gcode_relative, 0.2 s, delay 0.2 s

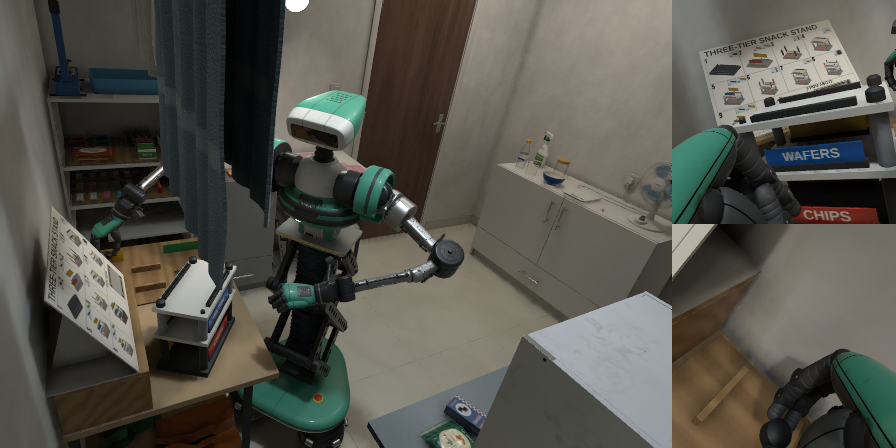R 460 -547 147, 0 0 -100, 89 -45 0, 18, tips 16 29 125, 24 62 125, 6 62 125, -10 42 60, -22 40 55. L 412 66 186, 6 -65 -76, -67 53 -52, 0, tips 21 -44 80, 18 -47 124, 6 -44 74, -10 -40 66, -22 -38 60. Base. Camera 1298 556 1014, -83 -31 -47, -41 90 13

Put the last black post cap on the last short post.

T1 G91 G1 X10.8 Y42.0 Z21.8 A-0.1 B-0.1 C-0.7 S2.2
